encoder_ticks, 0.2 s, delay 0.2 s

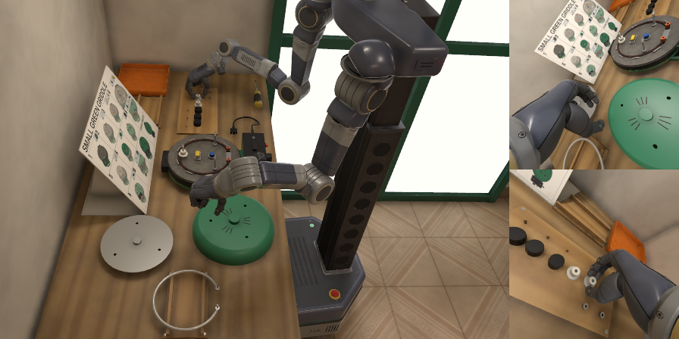R joints 43 10 2 86 24 -67 -43, 428 -437 27, 0 0 -100, 99 -11 0, 19, tips 14 29 125, 24 62 125, 6 63 125, -10 43 56, -22 42 51. L joints 26 22 1 99 36 -105 -58, 456 275 163, 0 0 -100, -71 71 0, 35, tips 15 -22 124, 24 -72 125, 6 -71 125, -10 -40 66, -21 -39 59. Torso joints 665. Base. Camera 548 1085 1092, -18 -70 -69, -98 17 8
2538,2157,2070,3027,2319,1281,1564,19,14,29,125,24,62,125,6,63,125,-10,43,56,-22,42,51,2343,2298,2065,3172,2456,858,1389,35,15,-22,124,24,-72,125,6,-71,125,-10,-40,66,-21,-39,59,665,0,0,2048

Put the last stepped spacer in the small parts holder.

2533,2162,2069,3062,2310,1248,1586,28,15,25,125,24,69,125,7,68,125,-10,41,62,-21,39,59,2343,2298,2065,3173,2456,858,1389,35,15,-21,124,24,-72,125,6,-71,125,-10,-40,66,-21,-39,59,665,0,0,2048
